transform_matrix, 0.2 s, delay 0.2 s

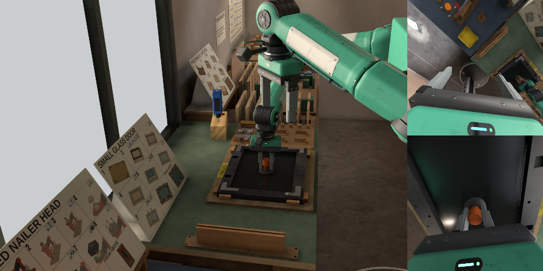R 550 -94 34, -1 -1 -100, 100 1 -1, 28. L 463 421 466, -1 0 -100, 56 -83 0, 110. Base. Camera 379 1363 821, 25 -88 -41, -97 -25 -6
right matrix: -0.014 1.000 -0.009 0.550 1.000 0.014 -0.012 -0.094 -0.012 -0.009 -1.000 0.034; gripper: 0.028
left matrix: 0.831 0.556 -0.008 0.463 0.556 -0.831 -0.003 0.421 -0.008 -0.002 -1.000 0.466; gripper: 0.110
base: 0.000 0.000 0.000

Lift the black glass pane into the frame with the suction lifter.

right matrix: -0.012 1.000 -0.008 0.549 1.000 0.012 -0.014 -0.094 -0.014 -0.008 -1.000 0.031; gripper: 0.000
left matrix: 0.831 0.556 -0.009 0.463 0.556 -0.831 -0.002 0.422 -0.009 -0.003 -1.000 0.466
